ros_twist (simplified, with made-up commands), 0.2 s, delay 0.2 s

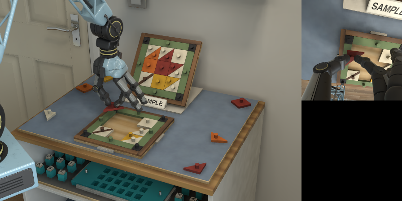R 583 201 88, 1 1 -100, 58 -82 0, 10, tips 0 -17 176, 30 108 169, 0 16 178, -30 114 166. Base. Camera -130 -1101 864, 49 73 -47, 82 -57 -2

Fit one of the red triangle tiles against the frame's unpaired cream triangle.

twist: {linear: {x: 0.034, y: -0.208, z: -0.011}, angular: {x: -0.02, y: -0.03, z: -0.08}}
gripper: {position: 0.000}
thumb: {thumb_x: 0.000, thumb_y: 0.000, thumb_z: 0.000}
index: {index_x: 0.000, index_y: 0.000, index_z: 0.000}
middle: {middle_x: 0.000, middle_y: 0.000, middle_z: 0.000}
ring: {ring_x: 0.000, ring_y: 0.000, ring_z: 0.000}
cmd_vel: {linear: {x: 0.000, y: 0.000}, angular: {z: 0.00}}
